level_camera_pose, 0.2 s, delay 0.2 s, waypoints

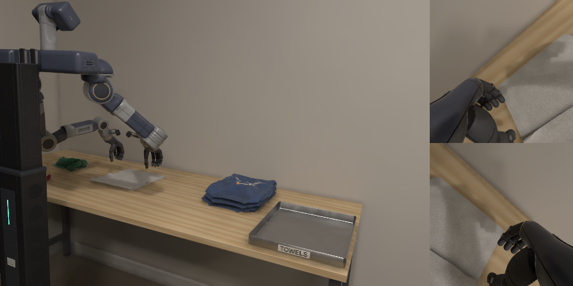R -328 508 1915, -2 100 -4, 39 4 92, 50, tips 15 14 124, 21 80 125, 4 79 126, -13 80 122, -28 81 109. L -544 508 2020, -3 100 -5, -48 -5 -88, 50, tips 15 -14 124, 21 -80 125, 4 -79 125, -12 -79 122, -28 -82 110. Base. Camera 607, 1 19 98, 100 -5 0
R418627729498600496539504592050t500500500i500500500m500500500r500500500l500500500 L364627755497600495452495412050t500500500i500500500m500500500r500500500l500500500 B500500500

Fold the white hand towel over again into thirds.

R422631738 L368631764
